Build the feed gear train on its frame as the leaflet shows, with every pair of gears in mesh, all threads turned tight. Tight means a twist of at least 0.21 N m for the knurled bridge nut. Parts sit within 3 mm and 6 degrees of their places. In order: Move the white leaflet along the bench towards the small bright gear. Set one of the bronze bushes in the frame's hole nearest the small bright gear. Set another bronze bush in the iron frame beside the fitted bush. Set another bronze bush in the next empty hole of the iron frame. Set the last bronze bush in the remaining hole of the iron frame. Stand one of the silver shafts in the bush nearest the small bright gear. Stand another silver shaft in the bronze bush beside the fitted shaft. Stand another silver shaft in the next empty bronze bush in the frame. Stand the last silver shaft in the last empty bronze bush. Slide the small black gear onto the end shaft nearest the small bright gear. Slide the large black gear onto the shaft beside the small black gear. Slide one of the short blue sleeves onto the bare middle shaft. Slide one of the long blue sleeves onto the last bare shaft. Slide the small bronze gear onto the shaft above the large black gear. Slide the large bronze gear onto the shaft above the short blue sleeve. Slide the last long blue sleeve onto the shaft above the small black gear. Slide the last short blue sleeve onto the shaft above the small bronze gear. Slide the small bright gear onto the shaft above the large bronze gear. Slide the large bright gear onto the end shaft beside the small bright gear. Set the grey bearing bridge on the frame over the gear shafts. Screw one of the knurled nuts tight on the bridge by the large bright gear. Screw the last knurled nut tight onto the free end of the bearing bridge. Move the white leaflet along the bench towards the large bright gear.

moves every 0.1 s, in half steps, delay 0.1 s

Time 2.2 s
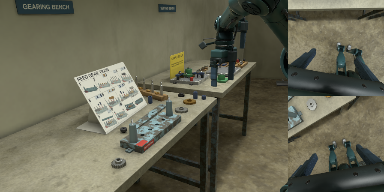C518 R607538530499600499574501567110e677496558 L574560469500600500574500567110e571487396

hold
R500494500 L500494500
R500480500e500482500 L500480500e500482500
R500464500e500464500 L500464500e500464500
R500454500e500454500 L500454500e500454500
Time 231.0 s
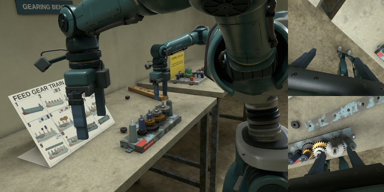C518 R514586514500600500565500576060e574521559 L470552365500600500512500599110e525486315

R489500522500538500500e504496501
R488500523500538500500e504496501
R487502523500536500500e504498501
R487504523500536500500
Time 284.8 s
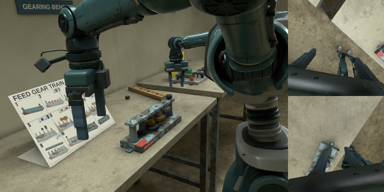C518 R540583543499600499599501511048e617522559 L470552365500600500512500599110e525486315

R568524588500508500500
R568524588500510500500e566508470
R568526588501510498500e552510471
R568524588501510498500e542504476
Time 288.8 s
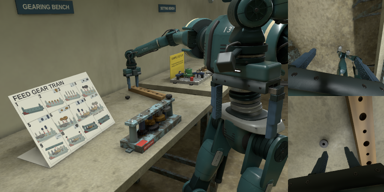C518 R471603623500600500582500557048e538524602 L549552355500600500441500581110e625486357

B499495512
hold
hold
hold
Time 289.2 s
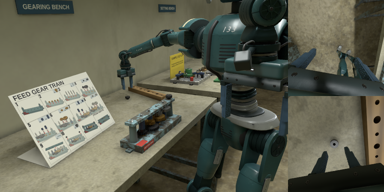C518 R466603621500600500580500559048e535524602 L553552355500600500439500579110e627486359

hold
hold
hold
R496518500
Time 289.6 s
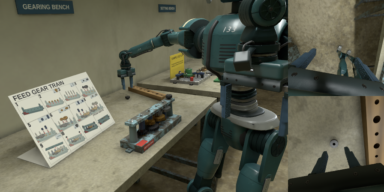C518 R466603621500600500580500559048e535524602 L553552355500600500439500579110e627486359

R494536500
R491546501
R491548501
R496542500501500503500
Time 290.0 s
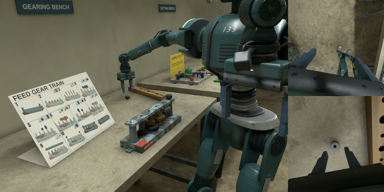C518 R464610621500600500580500559048e529524600 L553552355500600500439500579110e627486359

R498536499
R500528500
R499522502
R500514500
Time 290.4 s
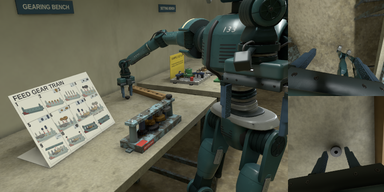C518 R464618621499600500580500559048e526525598 L553552355500600500439500579110e627486359

hold
hold
R500500500500500500460
R500500500500500500460
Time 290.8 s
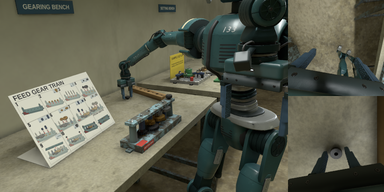C518 R464619621499600500580500560048e525525598 L553552355500600500439500579110e627486359

R500500500500500500460
R500500500500500500464
hold
hold
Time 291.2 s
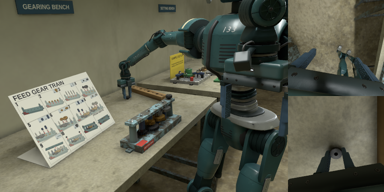C518 R464619621499600500580500559031e525525598 L553552355500600500439500579110e627486359

R500496500
R500478500
R500456496
R504444469498498499500
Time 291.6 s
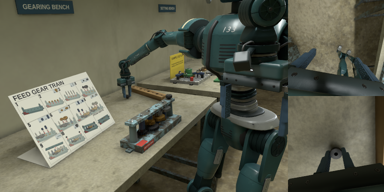C518 R464614621499600500580500560031e528524600 L553552355500600500439500579110e627486359

R507440440500496500500
R509452413500492500500
R511470397500490500500
R512482390500490500500
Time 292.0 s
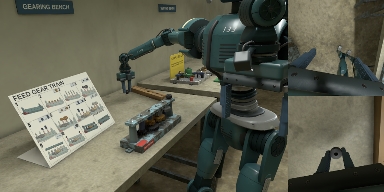C518 R466604601499600501577500564031e538523603 L553552355500600500439500579110e627486359

R512484389499490497500
R512482389498490499500
R512482389498490499500e493502497
R512482389500490500500e485504494
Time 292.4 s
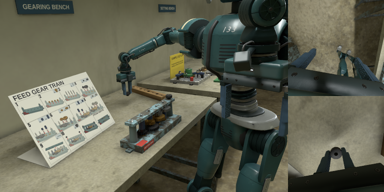C518 R469601580499600500572500569031e538522603 L553552355500600500439500579110e627486359

R512482389500488500500e473506491
R512482390498488499500
R512482390498490499500
R512482390498490499500
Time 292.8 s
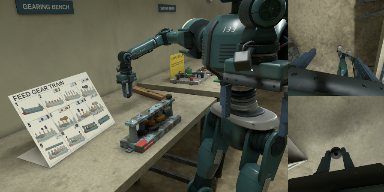C518 R472597553499600500566500575031e530523600 L553552355500600500439500579110e627486359

R512482390500490500500
R512482390500490500500
R512482389500490500500
R512482389498490499500
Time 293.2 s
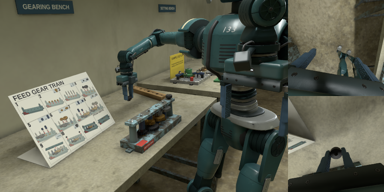C518 R475593532499600500561500579031e517523594 L553552355500600500439500579110e627486359

R512482390498490499500e421496445
R512482390498490499500e419492433
R510482390500488500500
R512482390500488500500
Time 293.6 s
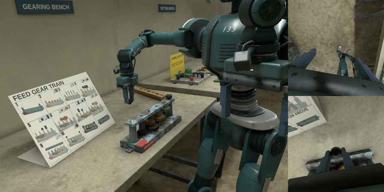C518 R478590508500600500554500584031e500522580 L553552355500600500439500579110e627486359

R512482390498490499500
R512482390498490499500
R510482390500490500500
R510482390500490500500e454490400
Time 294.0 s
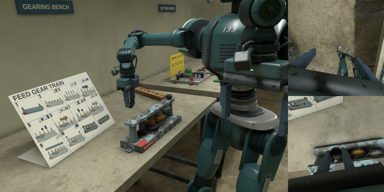C518 R480586485501600500548500588031e487521559 L553552355500600500439500579110e627486359

R511482392497490501500e465490395
R512486401497490501500e474494403
R508494415500490500500e483496420
R505506444
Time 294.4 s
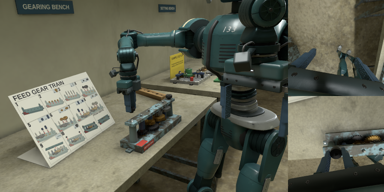C518 R483583463500600500541500591031e481520539 L553552355500600500439500579110e627486359

R503516471
R501512487
hold
hold
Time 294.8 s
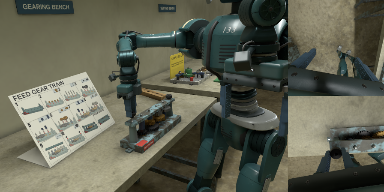C518 R484585459500600500541500591031e480521534 L553552355500600500439500579110e627486359

hold
R499506502
R499510502
R499512502
R499512502
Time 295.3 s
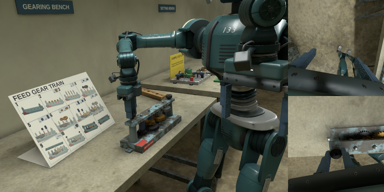C518 R483587459501600500540500591031e480522534 L553552355500600500439500579110e627486359

R500510500
R500508500
hold
R499502502498508499500
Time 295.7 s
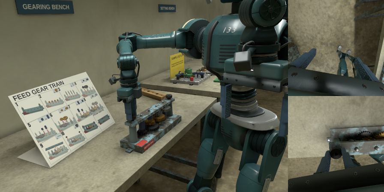C518 R483588459500600500541500591031e480522534 L553552355500600500439500579110e627486359

R501502503500542500500
R501502503500580500500
R501502503500600500500
R501502503500604500500
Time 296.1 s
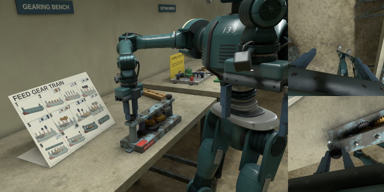C518 R483588459500600499584500554031e480523535 L553552355500600500439500579110e627486359

R501504503500604500500
R502504501500602500500e500498500
R502504501500604500500
R502504501500604500500
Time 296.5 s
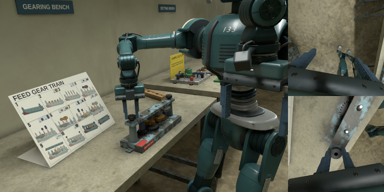C518 R484589459500600499600500491031e480523535 L553552355500600500439500579110e627486359

R502504501500604500500
R502504501500602500500
R500504500500604500500
R500504500501604498500e500500496
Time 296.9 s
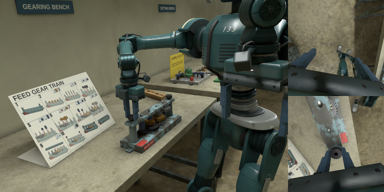C518 R484589459500600499566499425031e480525535 L553552355500600500439500579110e627486359

R500504500501604498500
R500504500500602500500
R500504500500604500500
R500504500500604500500
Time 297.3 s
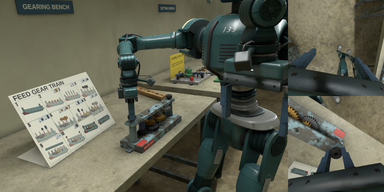C518 R484589459500600499486499401031e480525535 L553552355500600500439500579110e627486359

R500504500500604500500
R500504500500604500500e500502500
R500504500500604500500
R499504502500596500500
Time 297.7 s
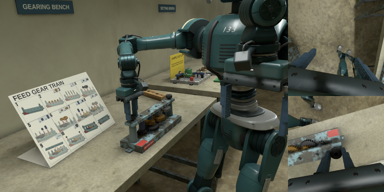C518 R484589459500600499428499430031e480525535 L553552355500600500439500579110e627486359

R499504502500562500500
hold
hold
hold
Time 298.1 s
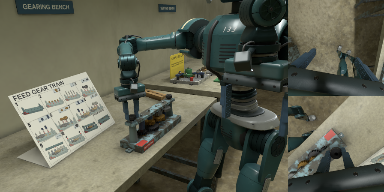C518 R484589459500600499412500452031e480526535 L553552355500600500439500579110e627486359

R500500500
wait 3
R499502502500500500510
R499502502500490500508
R500500500500452500500
R500500500500412500500
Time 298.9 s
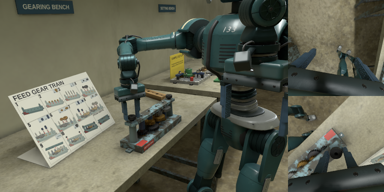C518 R484589459500600499416500446039e480526535 L553552355500600500439500579110e627486359

R500500500500392500500
R500500500500388500500
R500500500500386500500
R500500500500386500500e500492496
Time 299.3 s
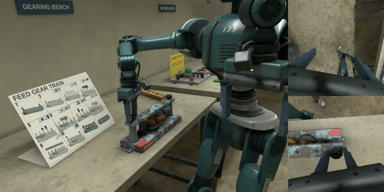C518 R484589459500600499489499401039e480526535 L553552355500600500439500579110e627486359

R500500500500386500500
R500500500500386500500
R500500500500386500500
R500500500500388500500
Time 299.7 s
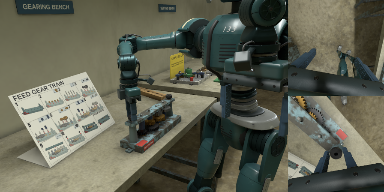C518 R484589459500600499559499419039e480525535 L553552355500600500439500579110e627486359

R500500500500388500500
R500500500500386500500e499490502
R500500500500386500500
R501500498500386500500
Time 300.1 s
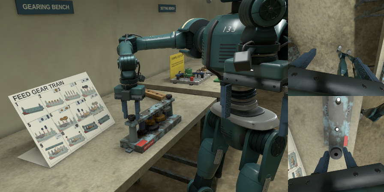C518 R484589459500600499599500489039e480524535 L553552355500600500439500579110e627486359

R500500500500388500500
R500500500500388500500
R500500500500388500500
R500500500501386498500
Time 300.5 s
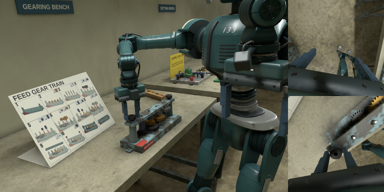C518 R484589459500600499575501566039e480524535 L553552355500600500439500579110e627486359

R500500500501386498500e500492496
R500500500500386500500
R500500500500388500500
R500500500500396500500
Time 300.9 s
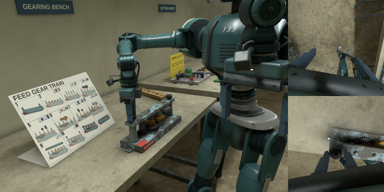C518 R484589459500600499501501600039e480523534 L553552355500600500439500579110e627486359

R500500500500434500500
R500500500500474500500
hold
R500500500500500500461
